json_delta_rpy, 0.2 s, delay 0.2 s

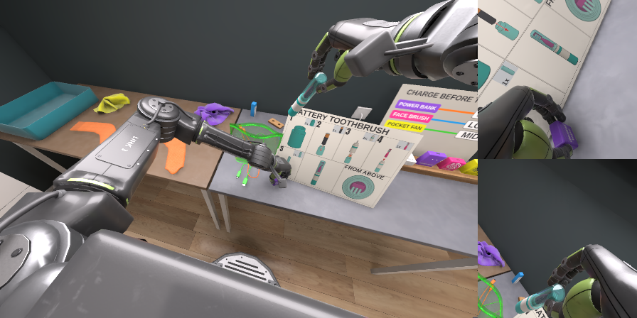R 452 -48 464, 44 20 -87, 75 45 48, 17, tips 14 29 124, 23 60 125, 6 62 125, -10 43 56, -22 42 51. L 474 -44 38, 0 0 -100, -69 72 0, 31, tips 15 -23 124, 24 -68 125, 7 -69 125, -10 -40 62, -21 -40 56. Base. Camera 97 19 617, 59 17 -79, 27 -96 0

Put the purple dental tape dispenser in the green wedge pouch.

{"right": {"grip": 0.02}, "left": {"position": {"x": -0.3, "y": 0.4, "z": 8.9}, "grip": 0.12, "index": {"index_x": 0.7, "index_y": -2.4, "index_z": 1.3}, "ring": {"ring_x": 0.0, "ring_y": 0.0, "ring_z": -1.2}, "little": {"little_x": -0.7, "little_y": 0.0, "little_z": -1.1}}}
